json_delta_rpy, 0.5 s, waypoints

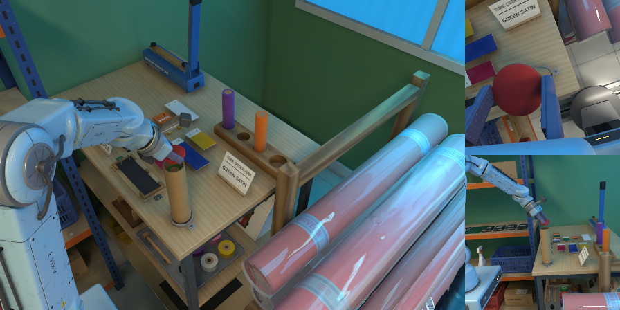R 460 220 270, 57 -11 -82, -18 -98 1, 56. Base. Camera 124 -365 917, 47 54 -69, 75 -66 0

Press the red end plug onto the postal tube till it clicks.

{"arm": {"position": {"x": -3.2, "y": 2.1, "z": -8.5}, "rotation": {"roll": 0.1, "pitch": -0.1, "yaw": 0.3}, "grip": 0.64}, "base": {"forward": -0.1, "left": 0.2, "turn_left": 0.0}}
